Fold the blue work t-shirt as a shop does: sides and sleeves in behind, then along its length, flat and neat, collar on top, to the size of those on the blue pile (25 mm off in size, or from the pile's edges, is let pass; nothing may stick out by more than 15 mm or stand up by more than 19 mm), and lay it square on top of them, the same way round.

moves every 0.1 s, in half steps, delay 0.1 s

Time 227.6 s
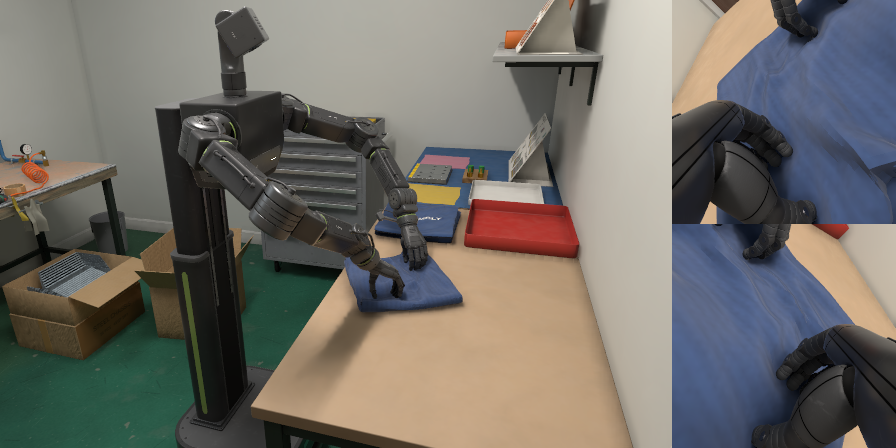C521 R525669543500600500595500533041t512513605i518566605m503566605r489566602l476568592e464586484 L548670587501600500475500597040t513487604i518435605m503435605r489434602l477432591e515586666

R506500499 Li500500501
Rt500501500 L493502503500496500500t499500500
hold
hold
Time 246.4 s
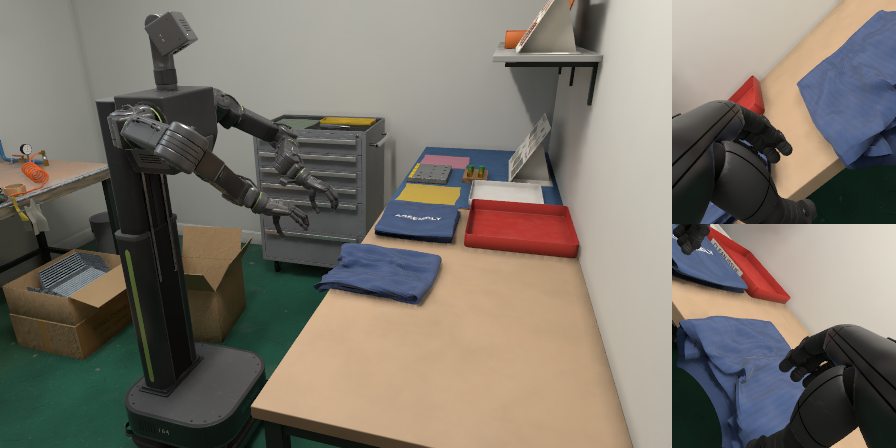C521 R462639585535593503593464508061t512502604i517577605m503577605r489577602l477578591e406563522 L485642633522597493408524531043t513487604i518433605m503431605r489430602l477429592e443599719

R500526493502512479500t500498500i500502500m500502500r500502500e482572498 L562528450503500507500t500502500i500499500l500501500
R497526493500512478500i500501500e478574497 L560528453l500501500
R497526493501512477500t500498500i500502500r500502500l500501499e476576501 L557528456501500506500t500499500r500501500l500501500
R499528494499512476500i500501500e473578504 L557526456501500506500i500501500m500501500
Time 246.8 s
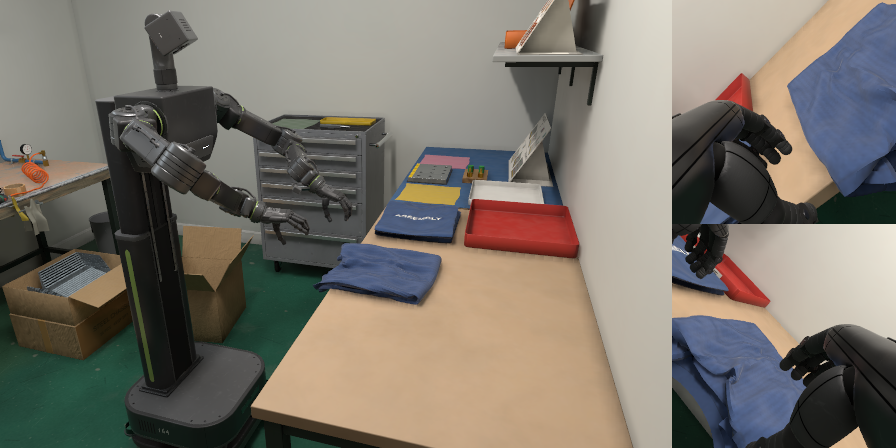C521 R463643583546589501589454501065t512500604i518578605m503579605r490579602l477579590e403574521 L496647625519598494407520531044t513489604i518432605m503432605r489431602l477430592e448601709

R499530494499512476500t500498500i500502500m501502500l500502499e471578507 L557526456503500507500i500501500m500501500r500502500l500501500
R499530494499512476500i500501500r500501500e469578511 L557526456503500507500t500495500i500503500
R497532493499514476500t500498500i500502500m500502500r500502500l499504498e468578515 L557528456503500507500t500500501i500501500l500501500
R500534493498514477500i500501500e468578520 L559526457503500507500t500501500m500501500
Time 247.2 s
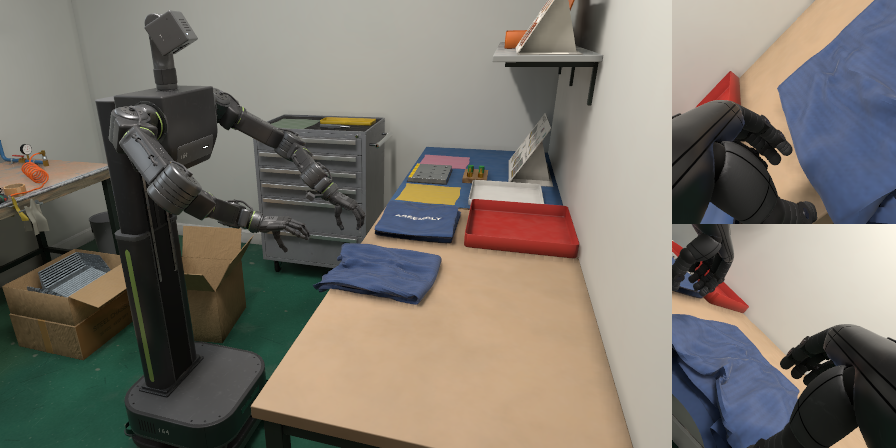C521 R463648582557582497582442495069t512498604i518580605m504580605r490580602l477579590e399587522 L505651618514599495406515531042t513487604i518433605m503433605r489433602l477431592e451602699

R500534493497514476500t500498500i500502500m500502500r500502500l499504498e469574522 L556528458502500508500t500501500
R499534494497514476500t500499500i500501500e470572528 L553526463502500508500m500501500
R499534494497514476500t500498500i500502500m500502500r500502500e470570531 L546526466503500507500
R498534496497514476500t500499500i500501500e471566533 L539526473501500506500
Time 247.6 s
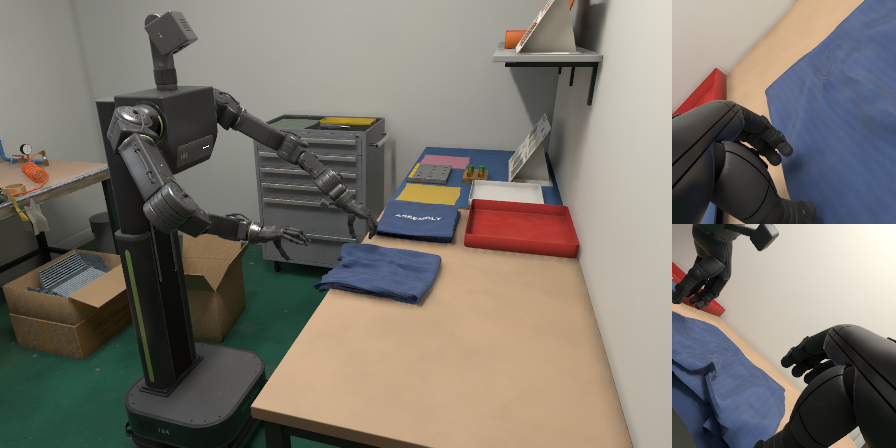C521 R464653581567574491573432490073t512496604i518583605m503582605r489583602l477580590e394599525 L515656611509600497406510532041t513487605i518434605m503434605r489433602l477432592e454601687

R499534497497512476500t500498500i500501500m500502500r500502500l500504498e467566536 L530526479502500504500
R499532497497512476500i500501500e465564539 L520526487502500504500
R498532499495512478500t500498500i500502500m500502500r500502500l500504498e464562541 L513524494502500504500
R499530497494510480500e465556542 L507524497
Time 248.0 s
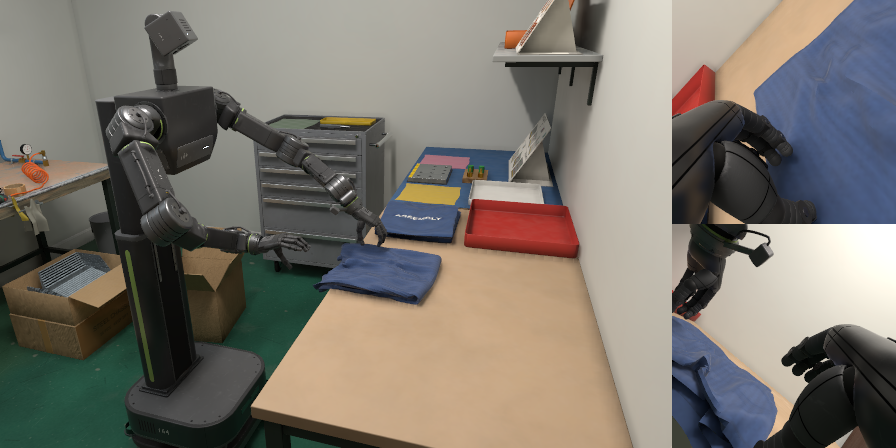C521 R464658580575564484562423486077t512494604i518584605m503584605r489585602l477582589e388610531 L521661607506600498405506532041t513487605i518434605m503434605r489433602l477432592e455601677

R500530500493510481500i500501500m500502500r500502500l499504498e468552546 L506524499501500503500
R501530498495510482500e472548546 L503526499
R500530500495510482500t501498500i500501500m500502500r500502500l499503498e474546550 L502526501501500503500
R498530499495508482500m500502500e477542550 L500524500
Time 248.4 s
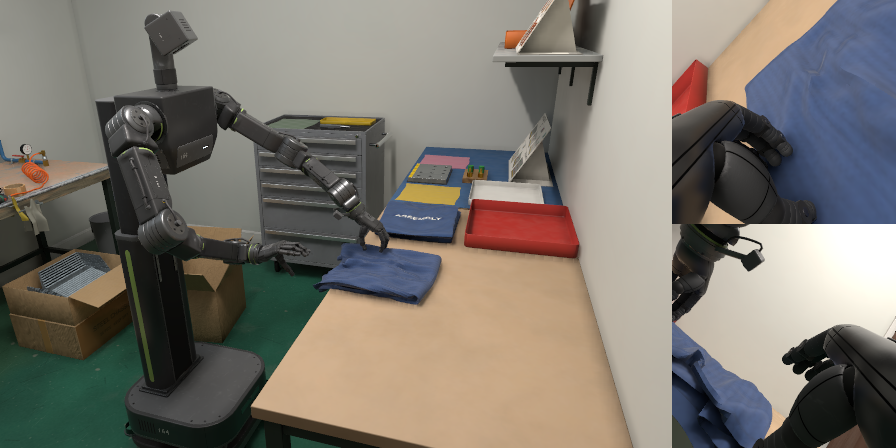C521 R465663579581554478552416485080t512493604i518586605m503586605r489587603l477585588e383619538 L522665606504600499405504532041t513487605i518434605m503434605r489433602l477432592e454601673

R498528499495508482500t500499500e480538549 L501522503
R497520501e486526536
L499508502i500501500
hold
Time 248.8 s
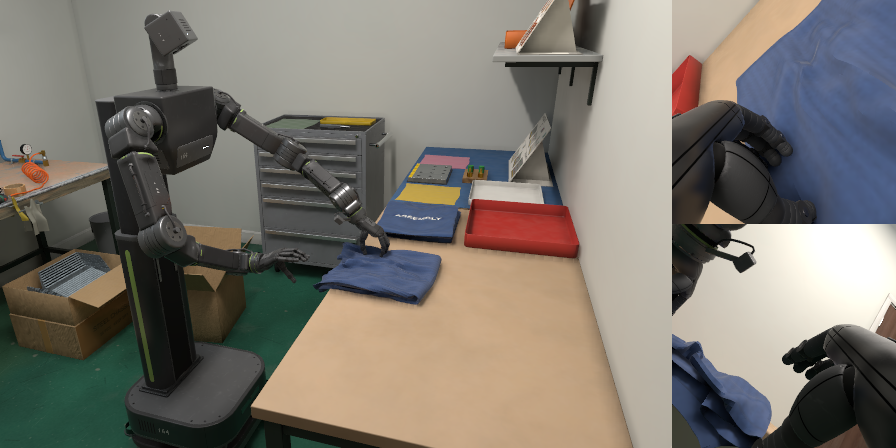C521 R465668579584546473544411485080t513491604i518586605m503588605r489588603l477584588e379625546 L522669606503600499405503532041t513487605i518434605m503434605r489433602l477432592e453602670

hold
hold
hold
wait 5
L494500501500498500500
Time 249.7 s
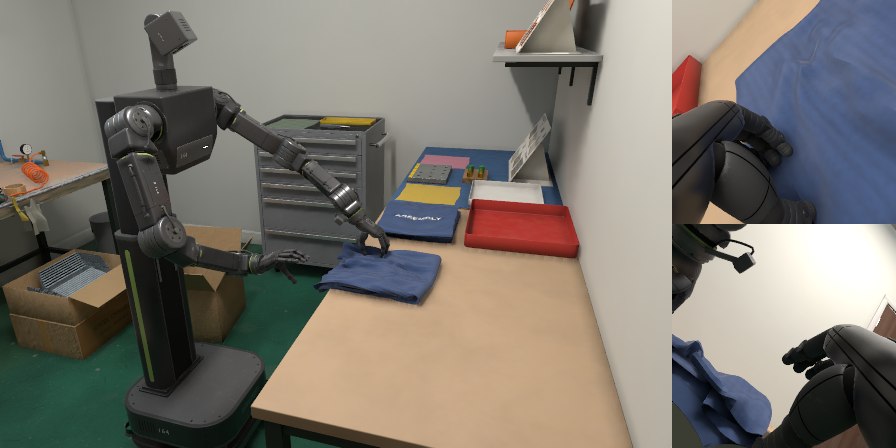C521 R465668579585545472543411485080t512491604i518586605m503588605r489588603l477584588e379626546 L522669606503600499405503532041t513488605i518434605m503434605r489433602l477432592e453602670

L489500502500496500500t500499500
L484502502500494500500
L479502503500492500500
L477500502500492500500
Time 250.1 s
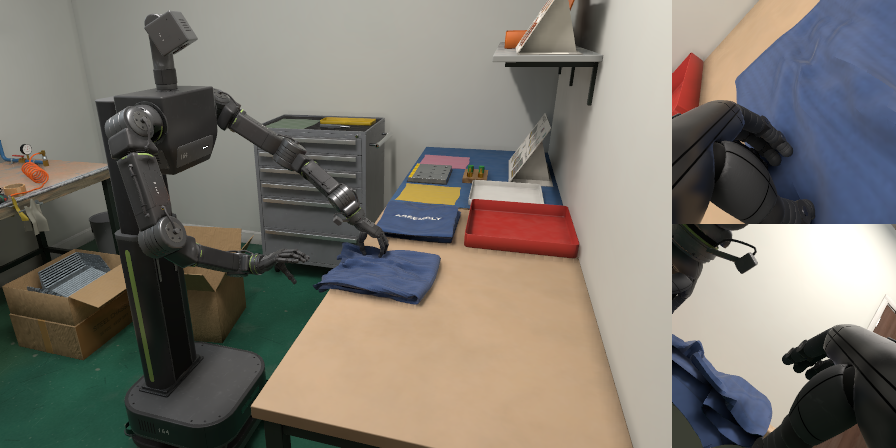C521 R465668579585545472543411485080t512491604i518586605m503588605r489588603l477584588e379626546 L521669606503600499405503530039t512486604i518434605m503434605r489433602l477432592e453602671

L474500502500492500500
L474502502500492500500
L476502503500492500500t500502500
L479502503500492500500
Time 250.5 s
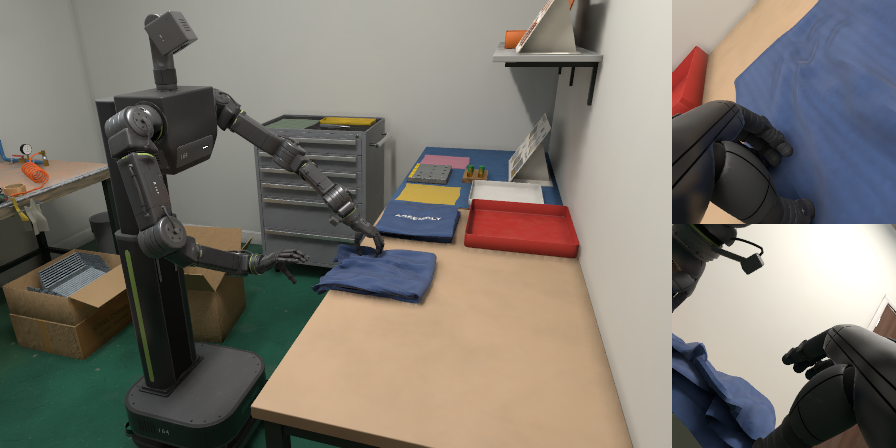C521 R465668579585545472543411485080t512491604i518586605m503588605r489588603l477584588e379626546 L518669606503600499403504526039t512486604i518434605m503434605r489433602l477432592e452604673

L482502502
Lt501502500
hold
L494502501499498502500t501502500
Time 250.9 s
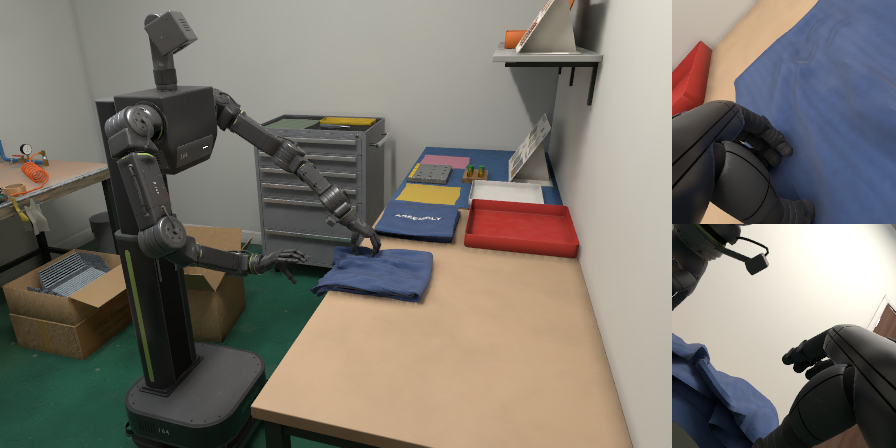C521 R465668579585545472543411485080t512491604i518586605m503588605r489588603l477584588e379626546 L515669607504600499403504523040t512486604i518434605m503434605r489433602l477432592e452605674

hold
Lm500501501
hold
Lt500502500
Lm500501500
hold
L497500501t500503501i500499500m500500499r500499500
L496490502501500498500t500504501i500498500m500499500l500499500
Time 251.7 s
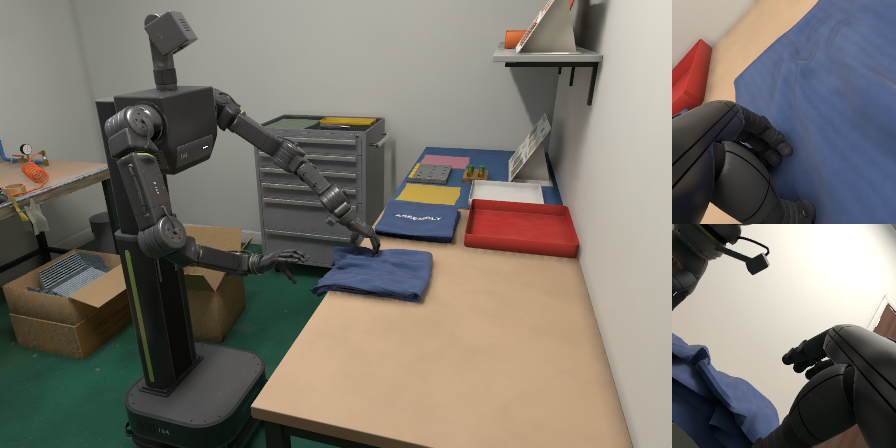C521 R465668579585545472543411485080t512491604i518586605m503588605r489588603l477584588e379626546 L515669607503600499402503522040t513487604i518434605m503434606r489433602l477432592e452605674

L495474504499502497500m500499500
L492462504499502494500t501506500i500496500m500496500r500497500l500497500
L492456504498502492500t501504500i500498500m500497500r500498500l500499500
L489458505498502489500t500503500i500496500m500495500r500496500l500498500
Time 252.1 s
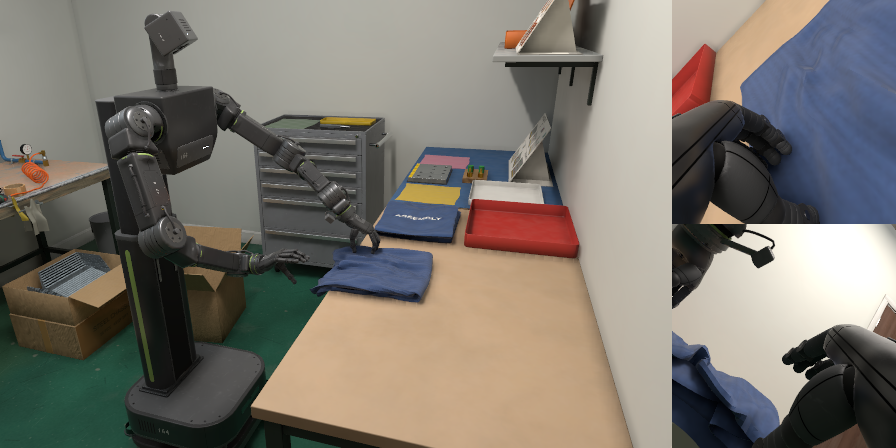C521 R465668579585545472543411485080t512491604i518586605m503588605r489588603l477584588e379626546 L515666607505600499403505523048t513492605i518431605m503432605r489431602l477429592e452605676

L488462507496502488500m500497500l500497500
L485470509497502486500t499502500i500496500m500496500r500496500e502496533
L479474510497502483500r500497500l500496500
L471480512496504481500t500503500i500497500m500497500r500496500l500497499
